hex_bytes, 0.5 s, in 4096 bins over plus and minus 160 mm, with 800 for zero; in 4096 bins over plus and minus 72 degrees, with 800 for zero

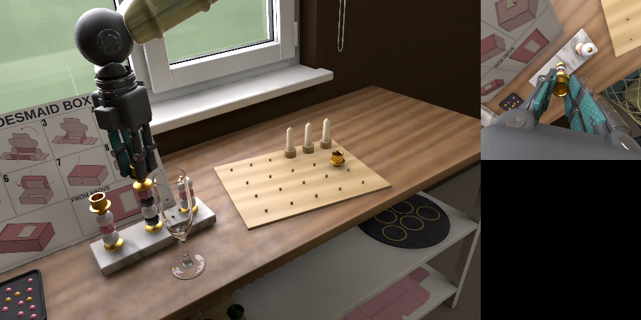R -221 344 590, 0 100 0, 90 0 -43, 24. Camera 1286, -4 51 86, 100 8 0

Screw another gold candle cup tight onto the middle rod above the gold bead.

7FE7FF8028047F8E5AE7E
